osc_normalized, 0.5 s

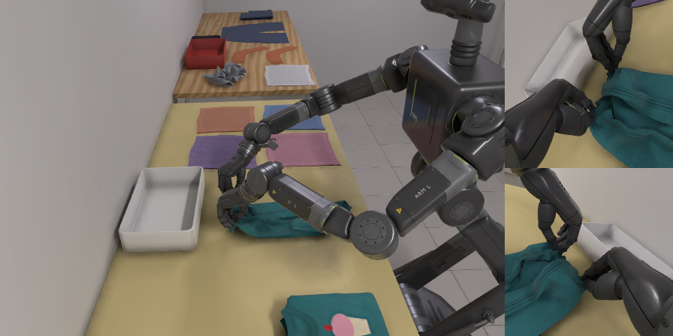R 593 -64 50, 4 36 -93, 79 56 25, 0, tips 15 48 123, 22 54 127, 5 47 124, -13 47 122, -27 49 109. L 586 49 49, 3 0 -100, -84 55 -2, 0, tips 17 -48 121, 21 -59 127, 4 -53 125, -12 -49 122, -28 -51 109. Base. Camera 535 998 823, 0 -85 -53, -100 2 -3

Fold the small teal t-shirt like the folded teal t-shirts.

[-0.024, 0.028, 0.112, -0.357, -0.080, -0.078, 0.99, 0.000, 0.000, 0.000, 0.000, 0.000, 0.000, 0.000, 0.000, 0.000, 0.000, 0.000, 0.000, 0.000, 0.000, 0.000, -0.002, 0.060, 0.120, -0.003, -0.108, -0.007, 1.00, 0.000, 0.000, 0.000, -0.001, 0.008, -0.003, -0.003, 0.006, -0.002, 0.000, 0.006, 0.000, -0.001, 0.006, 0.000, 0.000, 0.000, 0.000]
